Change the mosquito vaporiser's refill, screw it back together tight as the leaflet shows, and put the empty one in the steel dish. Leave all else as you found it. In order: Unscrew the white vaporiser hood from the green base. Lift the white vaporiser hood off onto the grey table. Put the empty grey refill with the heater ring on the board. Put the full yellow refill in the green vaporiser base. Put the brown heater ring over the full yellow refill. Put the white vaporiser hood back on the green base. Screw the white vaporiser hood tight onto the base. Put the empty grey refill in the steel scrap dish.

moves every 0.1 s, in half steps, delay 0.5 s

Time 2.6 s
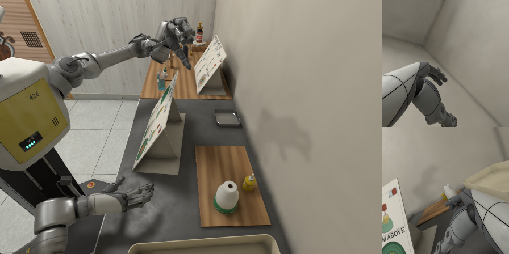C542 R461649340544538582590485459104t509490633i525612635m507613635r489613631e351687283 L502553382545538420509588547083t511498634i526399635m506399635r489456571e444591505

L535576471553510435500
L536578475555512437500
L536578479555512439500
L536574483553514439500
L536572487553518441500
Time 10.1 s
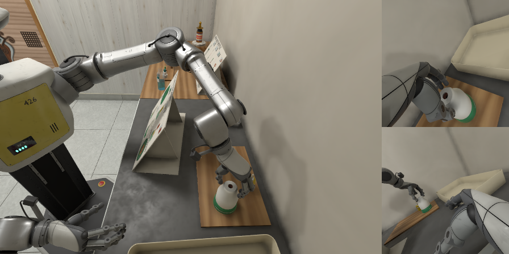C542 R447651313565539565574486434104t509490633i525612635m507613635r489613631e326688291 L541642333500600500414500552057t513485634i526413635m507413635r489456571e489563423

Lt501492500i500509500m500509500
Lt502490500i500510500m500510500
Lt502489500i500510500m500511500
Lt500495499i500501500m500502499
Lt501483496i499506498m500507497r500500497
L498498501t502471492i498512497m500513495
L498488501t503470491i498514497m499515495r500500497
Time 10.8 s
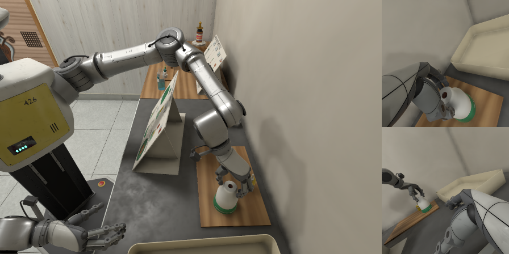C542 R447651313565539565574486434104t509490633i525612635m507613635r489613631e326688291 L540642333500600500414500552044t514480634i526420635m507419636r489456571e489563423

L496476499500504500500t503468490i498516496m499518494r500500497
L481464499500510500500t503469491i498517496r500500497
L460460499500518500500t503469491r500499497
L431468497500526500500t503469491r500499497
L405482495500532500500t503469490r500499497e492482525
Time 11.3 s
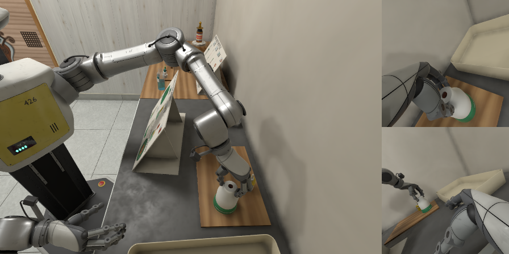C542 R447651313565539565574486434104t509490633i525612635m507613635r489613631e326688291 L540642333500600500414500552040t514477634i526422635m507420635r489456568e489563423

L388496494500534500500t503469490r500499497e492484523
L382500494501536502500t502469490i498516496e495492520
L380502494501538502500t502469490r500499498e496496516
L380502494501538502500t502469491e497496511
L380504494501538502500t502469491e499498504
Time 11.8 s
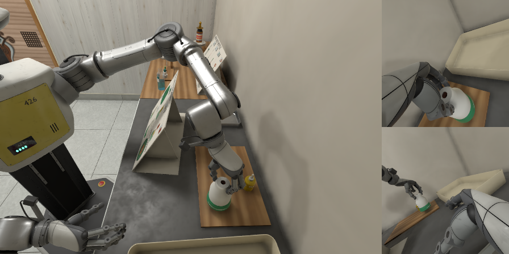C542 R447651313565539565574486434104t509490633i525612635m507613635r489613631e326688291 L528635332501600500425500566040t514477634i526422635m506421635r489455563e487558429

L379502492501538502500t502469491e499498498
L378502493501538502500t502469490e500498492
L378502493501538502500t502469491e502502485
L382504494501538502500t502469491e503500481
R499500502 L391510495501536502500t502469491e503500474
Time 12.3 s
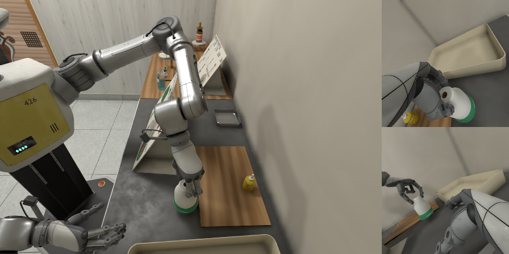C542 R447651313565539565574486434104t509490633i525612635m507613635r489613631e326688291 L498636330501600500450500587040t514477634i526422635m506421635r489454560e485556433

R504506507 L415518495501530502500t502469491
R510512514 L441526498501522502500t502469491
R520522526 L469528500t502469491
R527532538 L488522501499504502500t502469491
R533534545 L496510501t502469491
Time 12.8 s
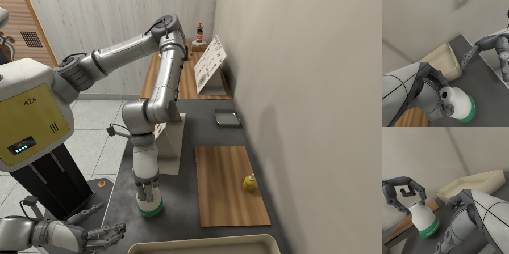C542 R447651313565539565574486434104t509490633i525612635m507613635r489613631e326688291 L468638328501600500481500598040t514477634i526422635m506421635r489454560e485554429

R537532544 Lt502469491
R536526540e529510537 Lt502469491
R531520535e526508534 Lt502469491
R522512525e521504523 Lt501469491
R513506515e514502513 Lt501469491
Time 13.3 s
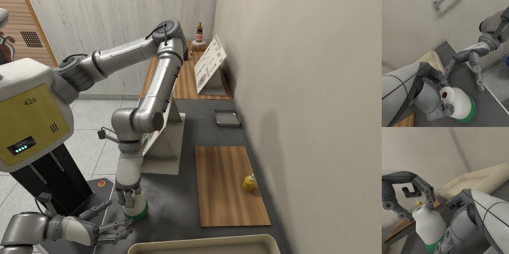C542 R453658320565539565574486434104t509490633i525612635m507613635r489613631e329690297 L461644327500600500492500600040t514477634i526422635m506421635r489454560e487557426

R506502507e508502506 Lt501469491
Lt501469491
Lt501469491
Lt501469491
Rt501506501i501508497m500510498r500495500 Lt501469491
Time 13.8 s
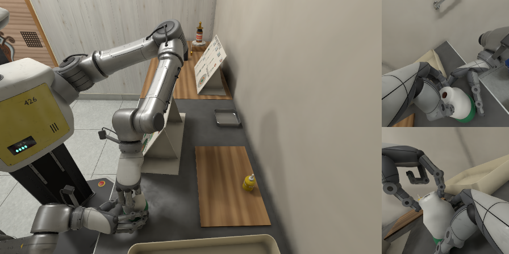C542 R461663327565539565574486434104t509490633i525612635m507613635r489613631e334692304 L461644327500600500492500600040t514477634i526422635m506421635r489454560e487557426

Rt501509502i500506498m500512498r500487502 Lt501469491
Rt504525503i500505498m500510498r499487502 Lt501469491
Rt504528503i500505498m500507499r498487501 Lt501469491
Rt504527501i501505497m500506499r499487501 Lt501469491
Rt504525500i501505498r499487500 Lt501469491
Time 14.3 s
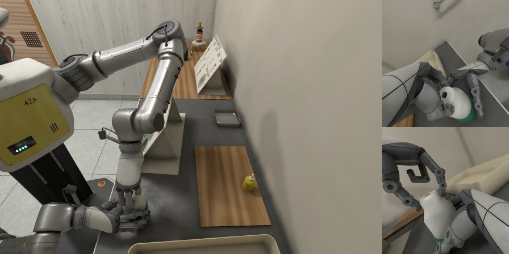C542 R461663328565539565574486434104t509492634i525614634m507615635r489612631e334692305 L461644327500600500492500600040t514477634i526422635m506421635r489454560e487557426

Rt504525499i501505497 Lt501469491
Rt504525499 Lt501469491
Rt504525499i500505497 Lt501469491
Rt504525499 Lt501469491
Lt500469491
